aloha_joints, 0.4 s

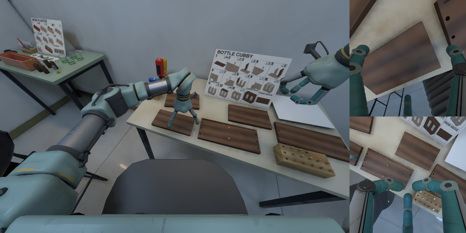R joints 90 73 -56 110 -136 134 -81, 442 -417 279, 30 6 -95, -33 -93 -16, 20, tips 0 -18 132, 16 9 133, -15 9 133. L joints 79 5 -81 79 -142 118 -76, 514 -38 56, 0 0 -100, -33 -95 0, 142, tips 0 87 144, 75 -43 144, -75 -43 144. Torso joints 254. Base. Head 0 49. Camera 103 -3 547, 66 0 -76, 0 -100 0
[1.377, 0.090, -1.413, 1.387, -2.481, 2.056, -1.326, 1.00, 0.000, 0.087, 0.144, 0.075, -0.043, 0.144, -0.075, -0.043, 0.144, 1.569, 1.276, -0.979, 1.927, -2.371, 2.335, -1.419, 0.14, 0.000, -0.018, 0.132, 0.016, 0.009, 0.133, -0.015, 0.009, 0.133, 0.254, 0.000, 0.000, 0.000, 0.001, 0.852]

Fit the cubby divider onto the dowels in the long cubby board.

[1.382, 0.071, -1.439, 1.376, -2.457, 2.025, -1.293, 1.00, 0.000, 0.087, 0.144, 0.075, -0.044, 0.144, -0.075, -0.044, 0.144, 1.566, 1.276, -0.978, 1.929, -2.371, 2.333, -1.417, 0.14, 0.000, -0.018, 0.132, 0.016, 0.009, 0.133, -0.016, 0.009, 0.133, 0.255, 0.000, 0.000, 0.000, 0.002, 0.851]
